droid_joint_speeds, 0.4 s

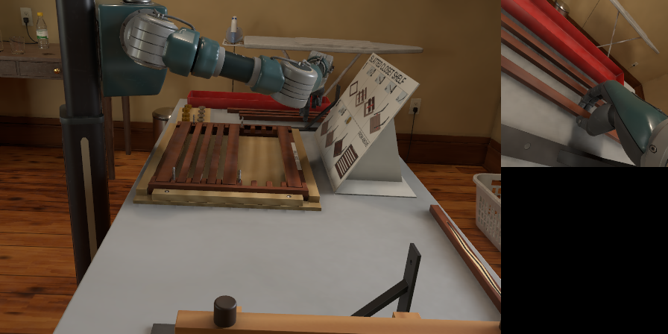R joints 74 12 -79 67 83 -55 -19, 616 131 22, 0 0 -100, 36 93 0, 12, tips 15 34 124, 23 61 125, 6 61 125, -10 40 60, -21 39 54. Torso joints 612. Base. Camera -125 -1251 464, 34 86 -38, 93 -35 5

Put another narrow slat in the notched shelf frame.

[0.32, 0.10, 0.14, 0.13, 0.31, -0.36, -0.12, 1.00, -0.003, -0.013, 0.009, 0.000, 0.003, 0.001, 0.000, 0.005, 0.002, 0.001, 0.003, -0.006, -0.002, 0.003, -0.006, 0.001, 0.000, 0.000, 0.000]
